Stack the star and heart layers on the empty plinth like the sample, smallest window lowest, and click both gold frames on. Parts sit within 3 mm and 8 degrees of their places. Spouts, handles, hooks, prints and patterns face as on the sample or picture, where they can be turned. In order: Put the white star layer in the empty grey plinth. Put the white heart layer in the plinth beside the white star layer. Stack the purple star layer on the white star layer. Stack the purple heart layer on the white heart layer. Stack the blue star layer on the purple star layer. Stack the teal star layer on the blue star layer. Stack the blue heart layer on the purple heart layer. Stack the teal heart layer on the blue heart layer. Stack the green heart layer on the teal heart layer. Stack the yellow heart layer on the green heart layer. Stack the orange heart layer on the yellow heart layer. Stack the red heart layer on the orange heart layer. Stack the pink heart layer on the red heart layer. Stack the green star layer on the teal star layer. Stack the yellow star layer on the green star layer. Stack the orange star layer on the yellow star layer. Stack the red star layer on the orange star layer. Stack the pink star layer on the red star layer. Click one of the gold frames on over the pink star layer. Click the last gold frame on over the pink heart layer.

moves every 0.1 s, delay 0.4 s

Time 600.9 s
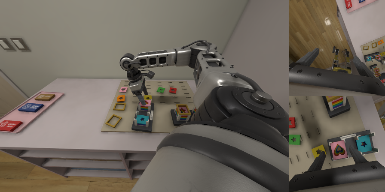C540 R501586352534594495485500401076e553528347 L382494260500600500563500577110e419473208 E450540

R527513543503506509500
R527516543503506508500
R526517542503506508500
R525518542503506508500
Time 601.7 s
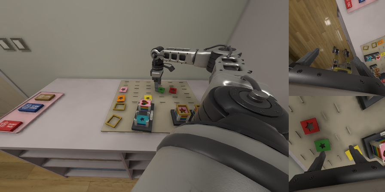C540 R523592388508600497467499406076e570530340 L382494260500600500563500577110e419473208 E450540

R500506502
hold
hold
R500506501501500501495
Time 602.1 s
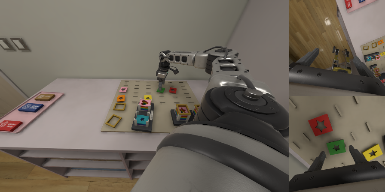C540 R530600399501600499462500408076e569531340 L382494260500600500563500577110e419473208 E450540

R499512502
R500515502
R499513501
R500508500500500499500
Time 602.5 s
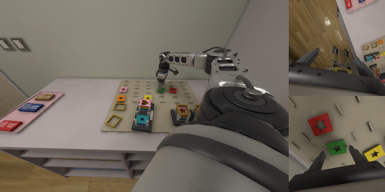C540 R530601399500600500462500408076e569531340 L382494260500600500563500577110e419473208 E450540

hold
hold
R500500500500500500487
hold
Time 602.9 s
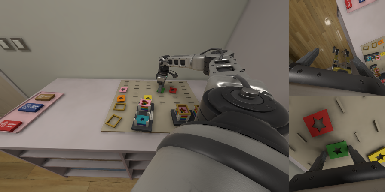C540 R530607400500600500462500408071e567532341 L382494260500600500563500577110e419473208 E450540

hold
hold
hold
hold
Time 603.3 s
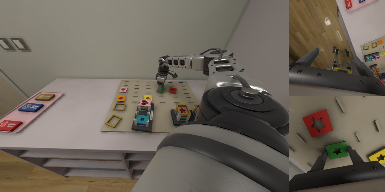C540 R530607400500600500462501408061e567533341 L382494260500600500563500577110e419473208 E450540

R497488495500495500500
R494476488500489500500
R489471475500480500500
R484474464499472500500
R481476458499468500500
R480477457499468500500
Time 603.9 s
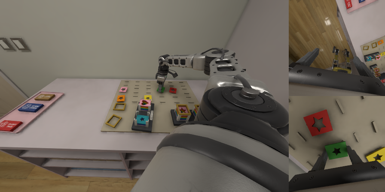C540 R529604398500600501466501406061e568532341 L382494260500600500563500577110e419473208 E450540

R480478456499468500500
R479480456499467500500
R479485454499467500500
R478491453499468500500
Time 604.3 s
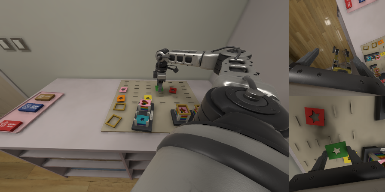C540 R522593383500600501506501400061e576530336 L382494260500600500563500577110e419473208 E450540

R478496452499468500500
R478499452499468500500
R478500452499468500500
R477500452499468500500
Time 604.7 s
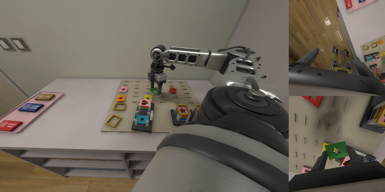C540 R514585364500600501551501414061e579530334 L382494260500600500563500577110e419473208 E450540

R478500452499468500500
R479502455500469501500e479495513 Le500500500
R484509466500477501500
R490515478499486500500
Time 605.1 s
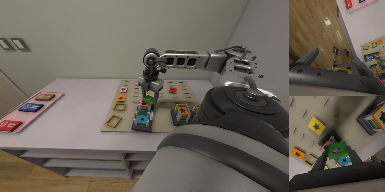C540 R505584344500600501585500447061e577530335 L382494260500600500563500577110e419473208 E450540

R496515489499494500500
R498509497
hold
hold
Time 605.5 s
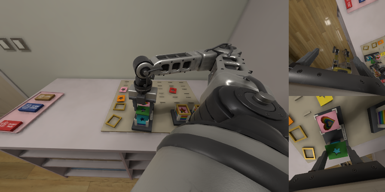C540 R497587327499600501599501483061e569529340 L382494260500600500563500577110e419473208 E450540

hold
hold
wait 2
R500503500
R500505500
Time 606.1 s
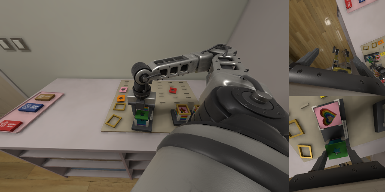C540 R496590325499600500599501486061e567529341 L382494260500600500563500577110e419473208 E450540

R500506500
R500506500
R501508500
R501511500
R500513500
R500512500
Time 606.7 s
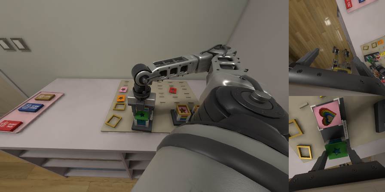C540 R496592325499600500599501486061e567529341 L382494260500600500563500577110e419473208 E450540

R500509500
R500505500
R500502500
hold
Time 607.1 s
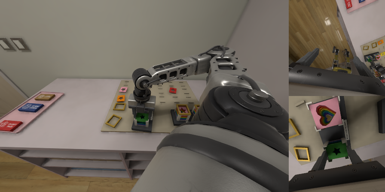C540 R497596325499600500599501486061e566530342 L382494260500600500563500577110e419473208 E450540

hold
R500500500500500500515
hold
hold
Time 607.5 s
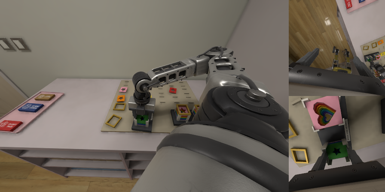C540 R496599325499600500599501486061e566531342 L382494260500600500563500577110e419473208 E450540

hold
hold
hold
R500484500
